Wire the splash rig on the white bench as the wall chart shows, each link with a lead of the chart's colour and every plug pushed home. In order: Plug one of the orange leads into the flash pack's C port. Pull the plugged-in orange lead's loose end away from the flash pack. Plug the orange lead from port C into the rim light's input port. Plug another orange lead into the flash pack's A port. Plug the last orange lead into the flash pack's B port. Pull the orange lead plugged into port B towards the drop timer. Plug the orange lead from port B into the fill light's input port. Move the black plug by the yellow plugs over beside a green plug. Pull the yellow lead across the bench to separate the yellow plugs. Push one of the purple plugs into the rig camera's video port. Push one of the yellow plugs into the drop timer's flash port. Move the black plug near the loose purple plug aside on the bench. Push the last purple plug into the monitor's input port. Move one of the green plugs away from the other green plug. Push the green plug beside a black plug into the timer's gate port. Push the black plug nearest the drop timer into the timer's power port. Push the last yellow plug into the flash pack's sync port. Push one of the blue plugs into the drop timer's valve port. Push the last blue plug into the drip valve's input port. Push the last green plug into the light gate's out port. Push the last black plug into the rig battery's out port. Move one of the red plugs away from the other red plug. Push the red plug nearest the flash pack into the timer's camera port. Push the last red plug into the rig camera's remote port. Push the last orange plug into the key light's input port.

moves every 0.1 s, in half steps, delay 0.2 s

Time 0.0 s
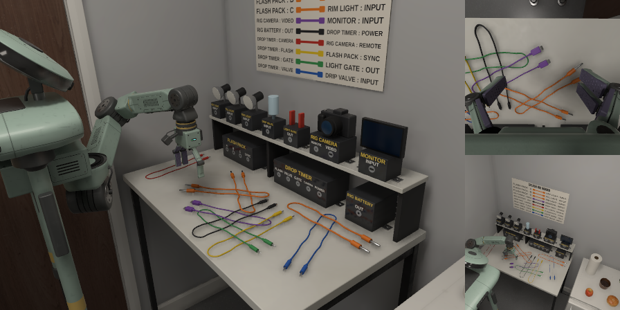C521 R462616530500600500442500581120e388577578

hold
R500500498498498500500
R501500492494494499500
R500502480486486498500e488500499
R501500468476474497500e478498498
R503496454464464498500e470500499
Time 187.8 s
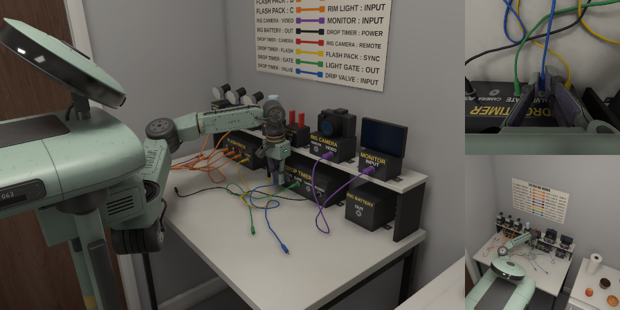C521 R536634547507600505439500579009e443585529

R513500509510500485500
R515498510
R519498514505500494500
R517500512
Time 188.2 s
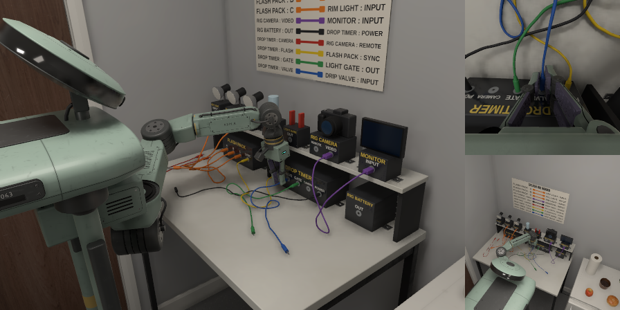C521 R537635548514598511439500579009e440586530

hold
R504500502e496496500
R500500500500500498500e494492497
R498500498
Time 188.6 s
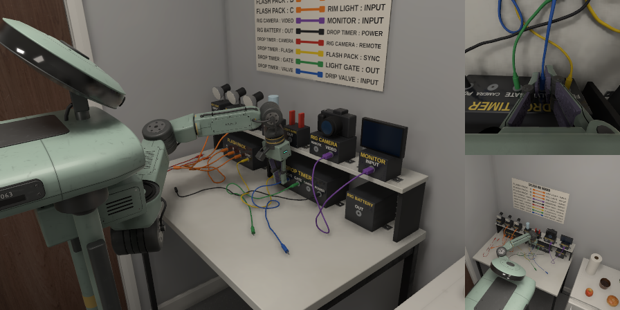C521 R538635548514598511439500579009e441586530

R498500498500500500500
hold
hold
R500500500500500500513
R500500500502500498500
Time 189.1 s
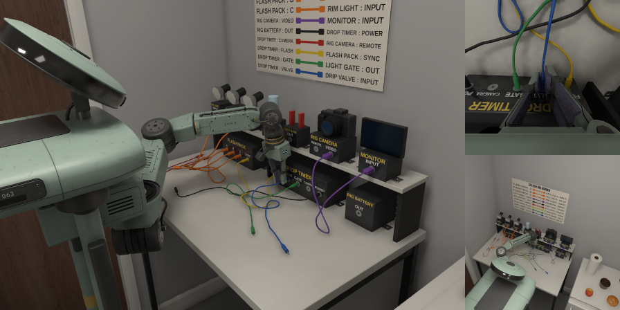C521 R538635548515598511439500579009e440585529

hold
R500500500
hold
hold
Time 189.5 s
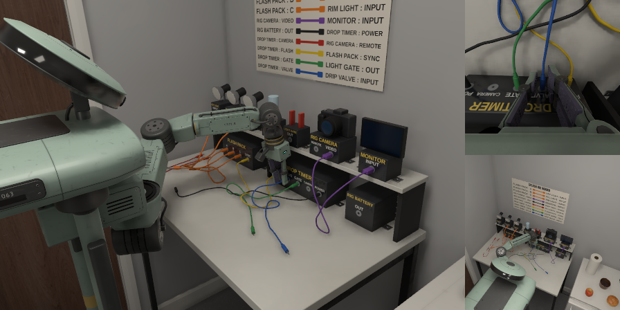C521 R538635548516598512439500579023e439585529

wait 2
R494486495
R487472489500502500500e488504501
R473464471500510500500e475516505
R465466448498522502500e466506500
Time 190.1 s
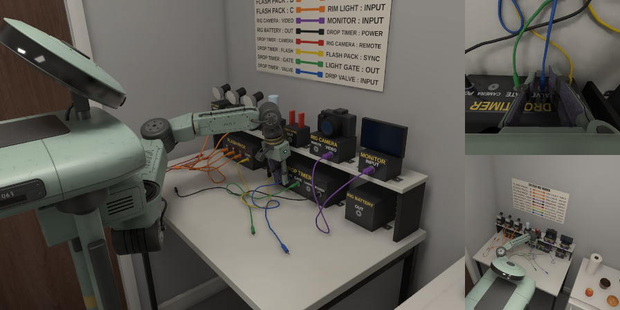C521 R538634548516598512439500579023e439584529

R471472416498544504500e470502499
R484482388498566504500e488506501
R494490373497580506500e506510505
R498494369499586506500e519512506
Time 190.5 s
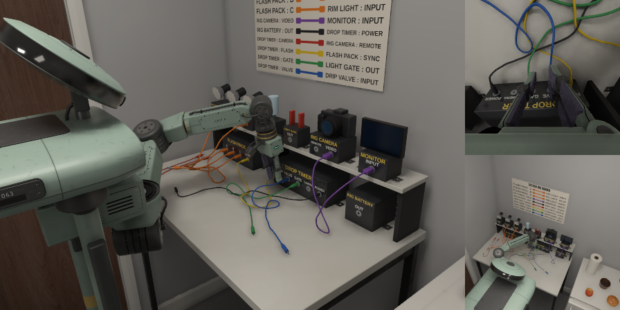C521 R532626536517598509454500589023e433586529

R500496369499586506500e536506504
R500498367499586508500e544496501
R502500369499584506500e556498500
R502506371499584506500e570506500
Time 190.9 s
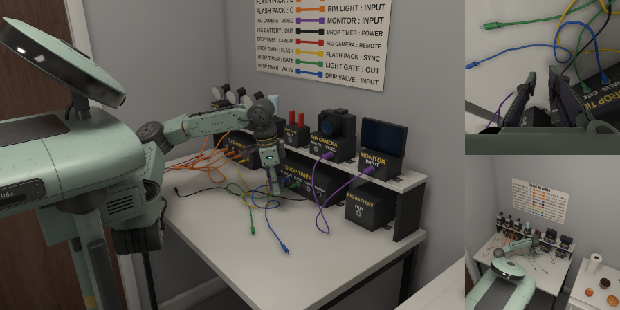C521 R531625509516599499514499599023e436588530

R502520371501586506500e581514499
R503532384502582504500e581520497
R501542414502576502500e571532498
R499548450502566502500e550536499
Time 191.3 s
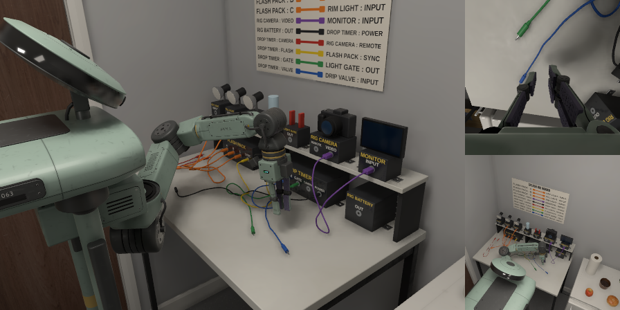C521 R531626481508599493570499571023e451588530

R498542478502542502500
R499530492500520500500
R500516498
R500508500
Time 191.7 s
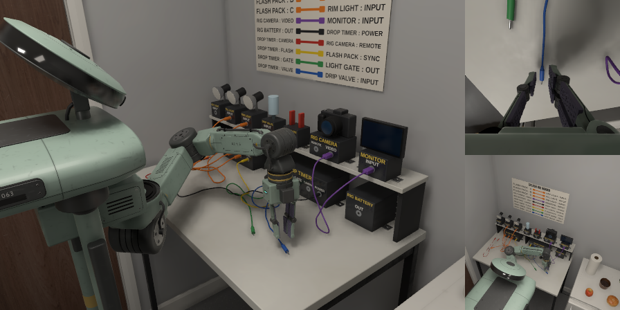C521 R531636468502600492595500531023e462594530

hold
hold
hold
R500506502500498500500
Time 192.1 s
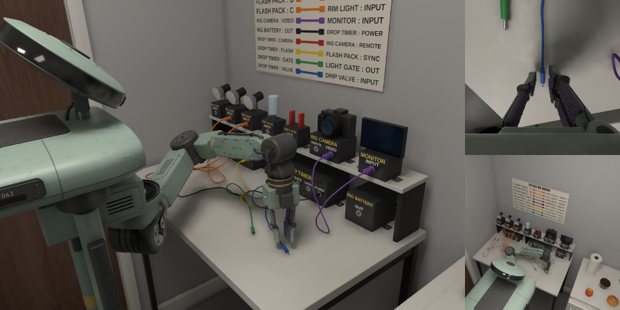C521 R531638467503600492596500529023e463596530

R500514502500496500500
R500518502
R500518500
R500516500
R500514500
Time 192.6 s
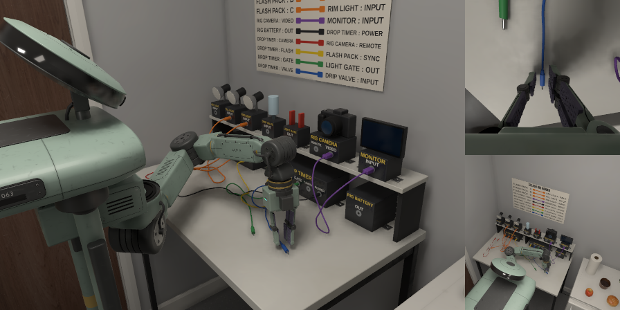C521 R531641468503600492595500531023e462598530

R500508500
hold
hold
R500500500500500500477
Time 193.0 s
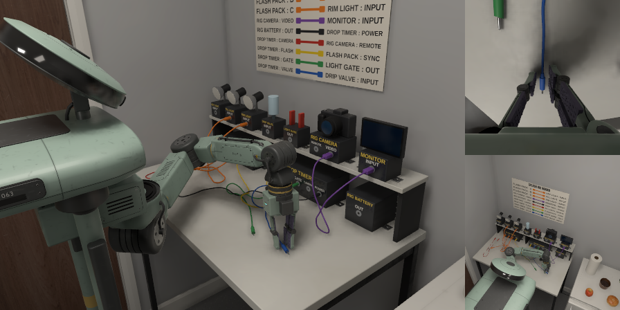C521 R531643468503600492595500530023e462599531

hold
hold
hold
hold
hold
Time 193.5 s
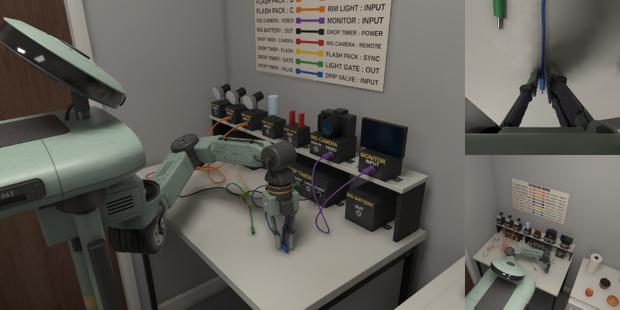C521 R531643468503600492595500530012e462599531

hold
hold
hold
hold
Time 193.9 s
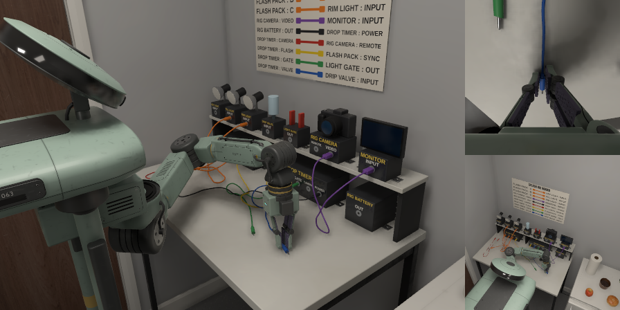C521 R531643468503600492595500530010e462599531

R500486500
R500466502500498500500
R499442508500488500500e490464495
R496426518500474500500e481450492
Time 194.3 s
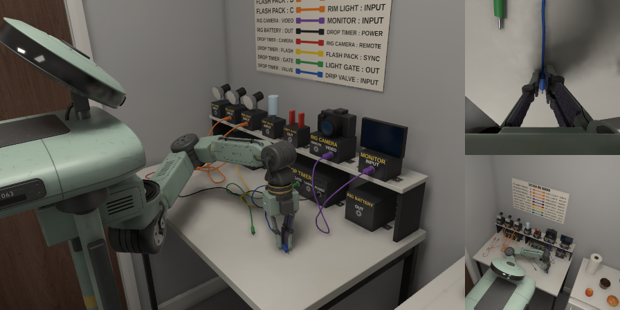C521 R531642468503600492595500531009e462599531

R490416541500460500500e462450494
R485416563500450502500e446454496
R483426581500446502500e438458495
R480438592500446500500e434468495
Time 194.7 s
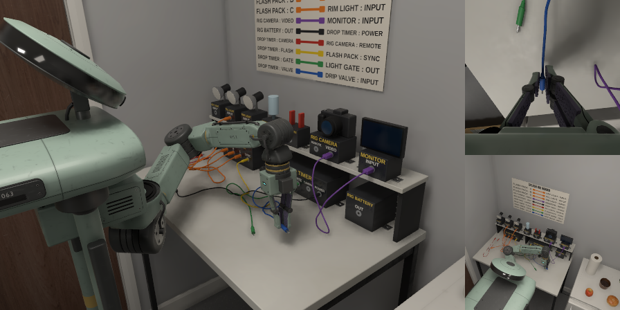C521 R530627473505600493588499548009e457589529

R477448602500446500500e432476495
R476456606500444500500e438480493
R478462608502444500500e445480492
R478470606502446500500e453482491
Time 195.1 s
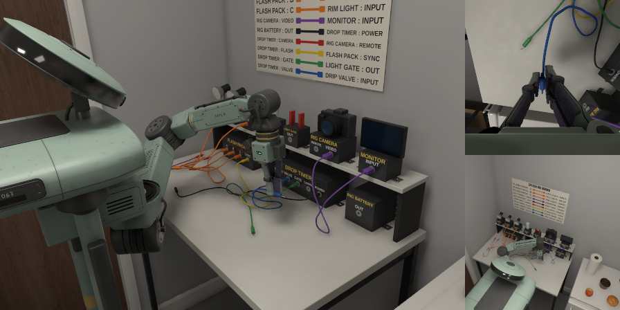C521 R526613492507600494561500579009e443583528

R476472610502444500500e459482490
R476472612500444500500e467478486
R476472610502446500500
R478472608502446500500
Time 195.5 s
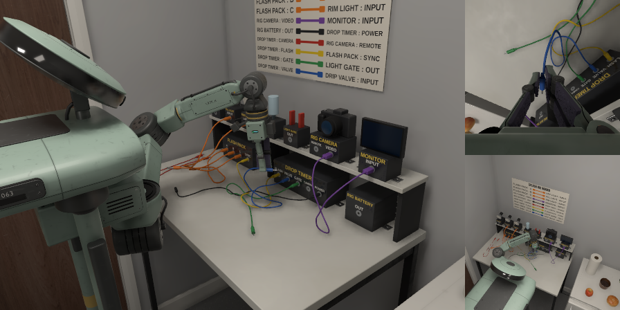C521 R520605516509600497523500597009e432579527

R478472612502444500500e495480489
R480472612502444500500e505476489
R484472611502446500500e519478490
R490476610502448500500e535482494
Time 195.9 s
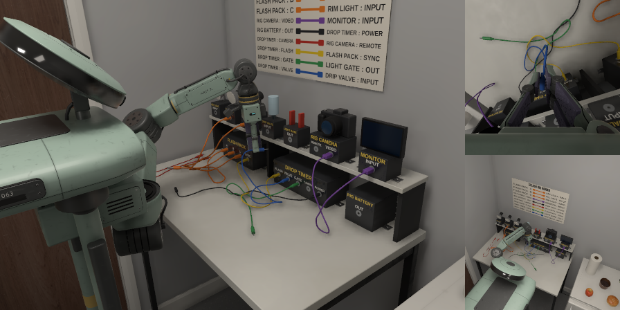C521 R515599540509600500481501598009e429575524

R509490585504460500500
R528502557504474500500
R531510533504486500500
R522514517
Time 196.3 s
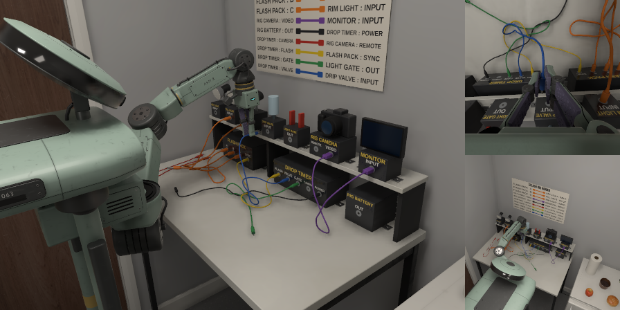C521 R513594563508600503447501585009e436571523

R513512507
R508506503
hold
hold
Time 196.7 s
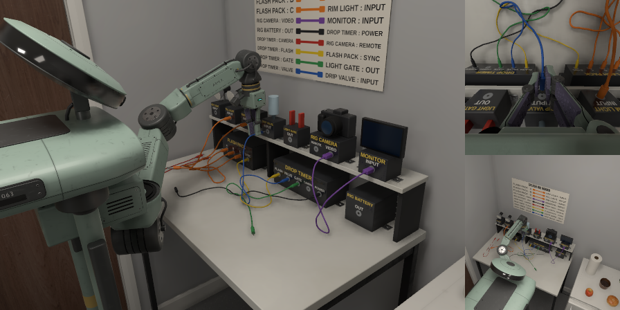C521 R518596568507600505441500581009e442573524

hold
R504500502498498500500
R508500505
R510500505500498502500
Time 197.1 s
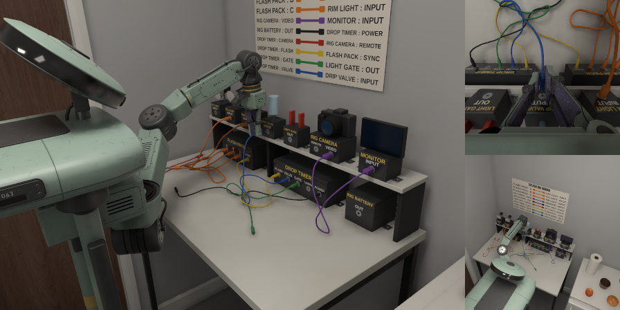C521 R518596568507600505441500581009e442573524

R510500505
R511500505505500494500
R511502507507500489500
R513500507509500487500
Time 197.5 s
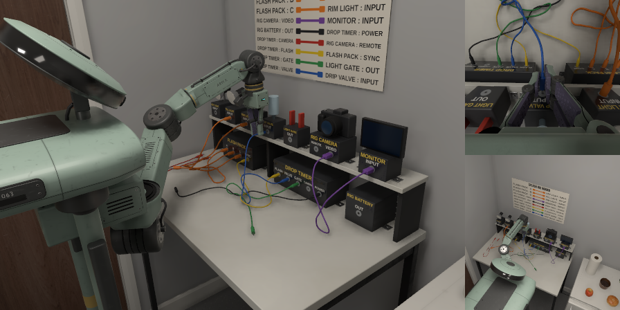C521 R520596569507600505440500580009e446573524

R515500510509500487500e476498499
R515498510507502489500
R517498510
R515500510
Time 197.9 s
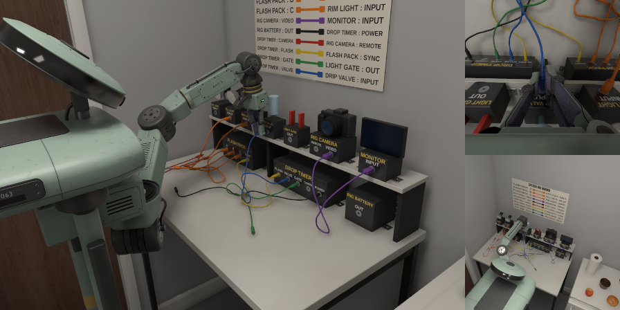C521 R521597570514599510440500580009e441573524

R510500505
R506500501502500498500
R500500498
R498500496500500500500
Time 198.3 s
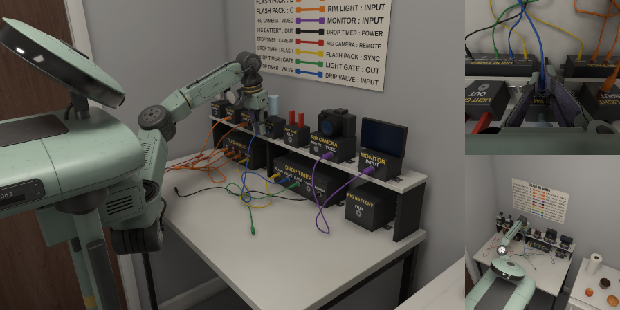C521 R522597571515598511440500580009e442573524

hold
hold
R500500498500502498512
R502500498
